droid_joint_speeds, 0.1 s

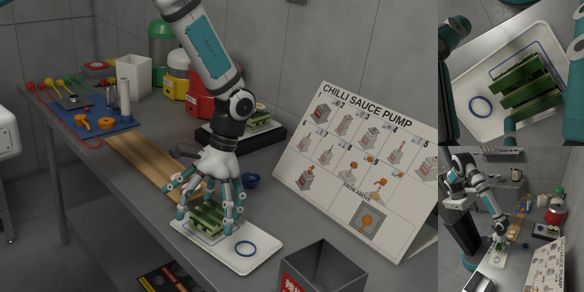R joints 25 54 94 -10 48 -18, 485 -234 73, -31 0 -95, 95 2 -31, 136, tips 0 -75 148, 100 -32 140, 46 61 147, -46 60 147, -97 -31 141. Torso joints 815. Camera -75 -787 672, 64 60 -48, 70 -71 5

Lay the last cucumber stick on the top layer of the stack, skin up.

[0.00, 0.00, 0.00, 0.00, 0.00, 0.00, 0.13, 0.000, -0.034, 0.000, 0.000, 0.000, 0.000, 0.022, 0.031, 0.007, -0.018, 0.029, 0.005, -0.032, -0.012, -0.021, 0.000]
